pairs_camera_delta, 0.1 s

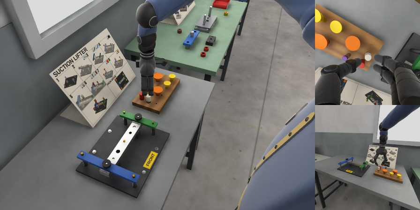R -44 -79 1136, 0 72 69, -1 69 -72, 33, tips 0 -29 176, 15 27 178, -15 27 178. Base. Camera 856, 0 -71 -71

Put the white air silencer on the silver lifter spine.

position x=+0 y=+5 z=+3 rotation rx=+0.4 ry=-0.4 rz=-0.1 grip=-1 thumb thumb_x=+0 thumb_y=+0 thumb_z=+0 index index_x=+0 index_y=+1 index_z=+0 middle middle_x=+0 middle_y=+0 middle_z=+0 | base forward=+0 left=+0 turn_left=+0.0
